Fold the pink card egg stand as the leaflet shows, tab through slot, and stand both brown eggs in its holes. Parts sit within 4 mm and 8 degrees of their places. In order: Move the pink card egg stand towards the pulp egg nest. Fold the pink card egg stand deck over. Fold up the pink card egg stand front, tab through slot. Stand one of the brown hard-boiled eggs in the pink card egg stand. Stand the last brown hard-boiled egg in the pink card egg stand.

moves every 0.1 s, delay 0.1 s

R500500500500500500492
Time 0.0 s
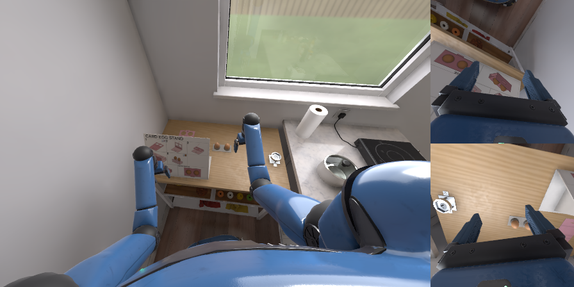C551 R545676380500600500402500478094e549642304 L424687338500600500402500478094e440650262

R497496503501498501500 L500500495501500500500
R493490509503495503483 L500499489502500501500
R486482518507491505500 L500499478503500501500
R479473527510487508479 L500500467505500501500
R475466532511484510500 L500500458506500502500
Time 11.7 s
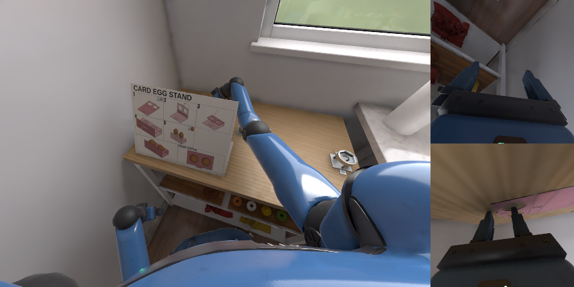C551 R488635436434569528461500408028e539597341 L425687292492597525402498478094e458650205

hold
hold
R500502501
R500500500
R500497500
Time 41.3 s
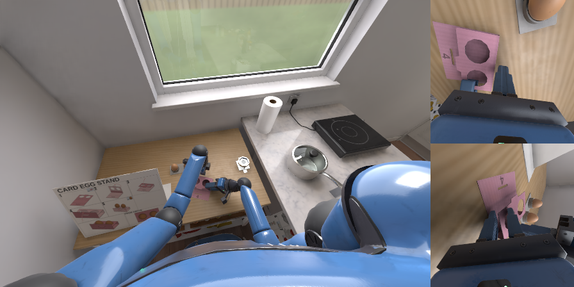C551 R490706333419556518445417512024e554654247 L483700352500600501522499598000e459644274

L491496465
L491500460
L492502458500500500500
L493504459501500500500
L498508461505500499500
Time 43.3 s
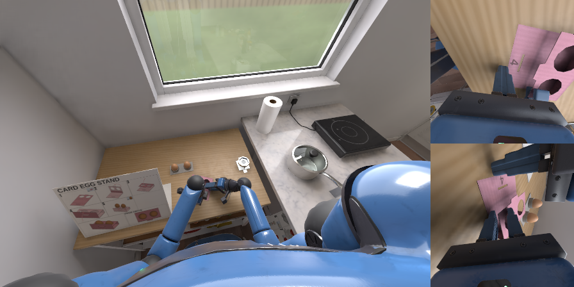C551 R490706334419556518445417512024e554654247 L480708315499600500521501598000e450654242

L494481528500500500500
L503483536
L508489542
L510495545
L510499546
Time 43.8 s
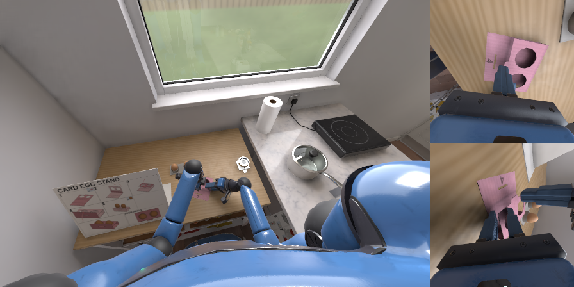C551 R490706334419556518445417512024e554654247 L478699331500600500522501598000e454651257

L510501545
L508505538
L506509529
L503515515
L500517503
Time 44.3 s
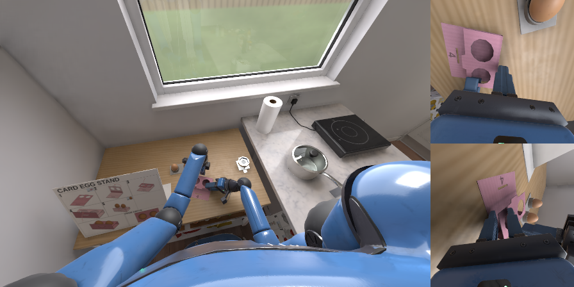C551 R490706333419556518445417512024e554654247 L483701353499600499522501598000e460642277

L499513495
L498506492
L498502493
L499501495
L499501496
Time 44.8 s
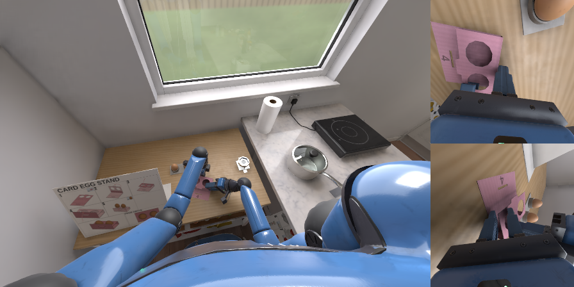C551 R490706334419556518445417512024e554654247 L483706351500600500521500598000e460644275

L499501497
hold
L500501500
L501500503
L501499506
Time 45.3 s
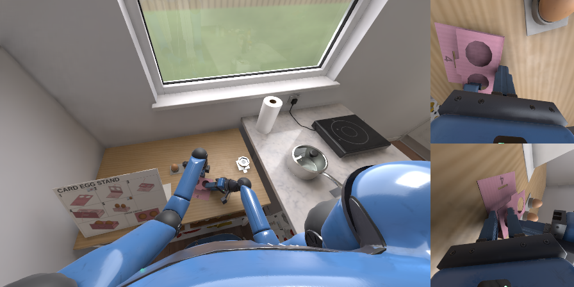C551 R490706334419556518445417512024e554654247 L482706350500600500521500598000e459644274

L502493509
L501487508
L499485497
L496486483
L493491469
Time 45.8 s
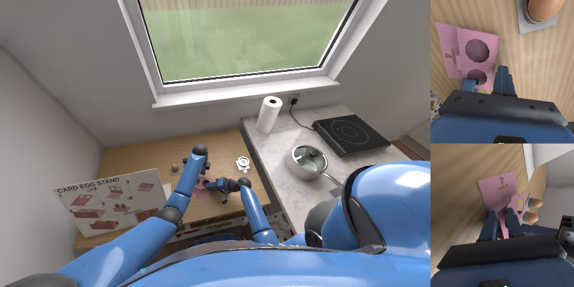C551 R490706333419556518445417512024e554654247 L483701352500600500521500598000e459643276

L491497459
L490501455500500500500
L492503456501500499500
L498508459505500499500
L504512462509500498500
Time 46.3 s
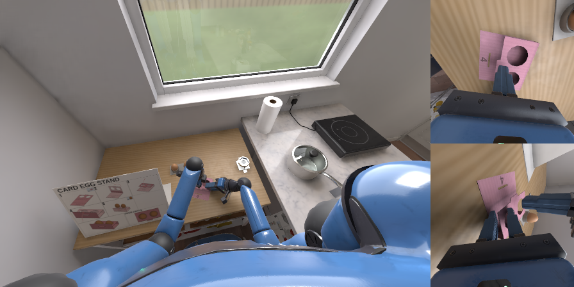C551 R490706334419556518445417512024e554654247 L478699330500600501521499598000e454652255

L508515466510500498500
L509516472507500498500
L506516484498500500500
L502514494490500502500
L501510500488500502500
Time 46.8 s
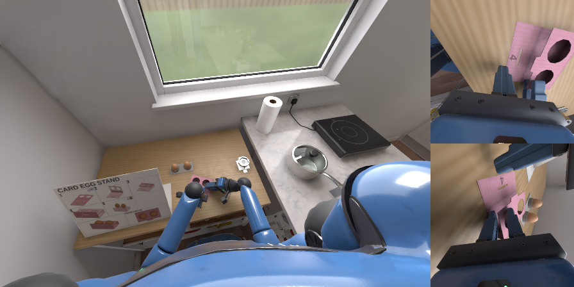C551 R490706334419556518445417511024e554654248 L482707314502599512521488597000e447655235

L501507502490500502500
L500504501494500501500
hold
hold
hold
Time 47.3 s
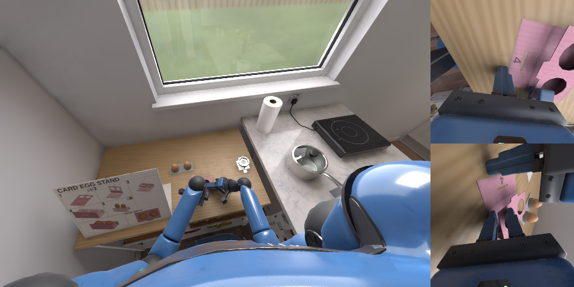C551 R490706333419556518445417512024e554654247 L482710313500600498521502598000e450654241

L500503502500497500500
L501507502501494500500
L501505504
L501503505
L501502506
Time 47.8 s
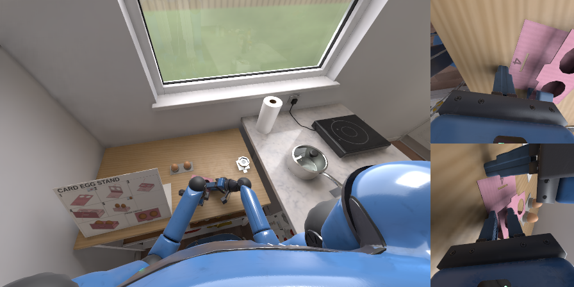C551 R490706334419556518445417512024e554654248 L482711314500600499516501599000e450654242

L502502508500500499500
L501500505499500494500
L501499505499501488500
L500499505500505491500
L500499504501510497500
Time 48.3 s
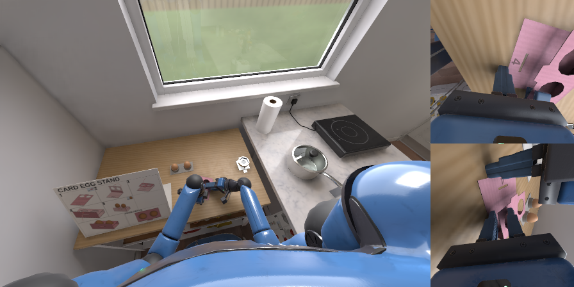C551 R490706334419556518445417512024e554654248 L482711315510599496518502598000e450654242

L500496504503507502500
L501493506506502504500
L502491507508500505500
L503490507509498504500
L503490508510497502500
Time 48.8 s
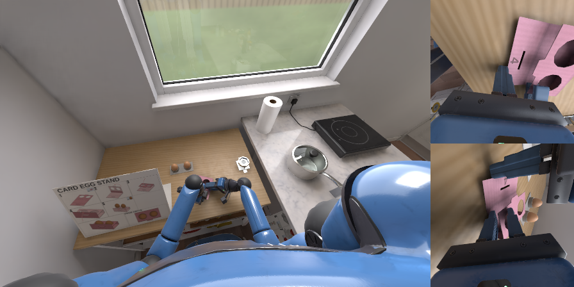C551 R490706334419556518445417512024e554654247 L482708316505600501525497597000e450654241

L503490510510497500500
L504491511509498499500
L504492512508499499500
L503494512506500499500
L503496512503500499500
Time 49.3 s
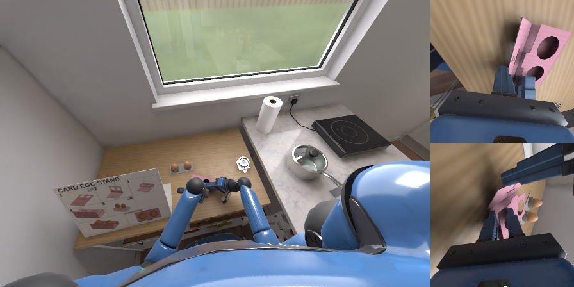C551 R491706334420556519445417511024e554654248 L483703320503598518521482596000e449655238

L503498512
L502499512501500500500
L501500510
L501501507
L502500507
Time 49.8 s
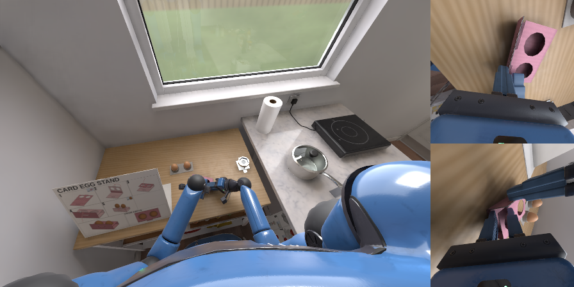C551 R490706334419556518445417512024e554654247 L485702325504598521521479596000e450654241

L501500506
L501500505
L501500505
hold
L500500501
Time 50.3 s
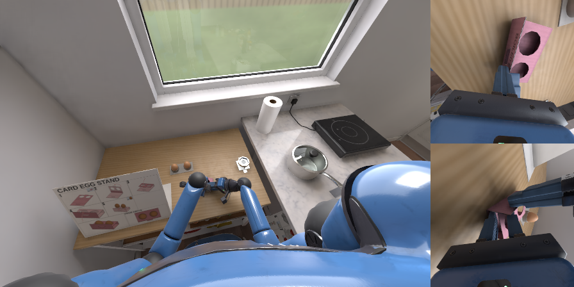C551 R490706334419556518445417512024e554654247 L485702328504598521521479596000e451654243

L499500497
L498500492
L496500485
L495501481
L497500487
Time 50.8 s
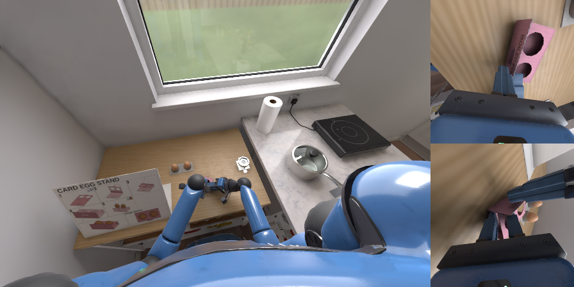C551 R490706334419556518445417512024e554654247 L484702324504598521521479595000e449654240

hold
hold
hold
hold
R500504498499500499500 L500495499
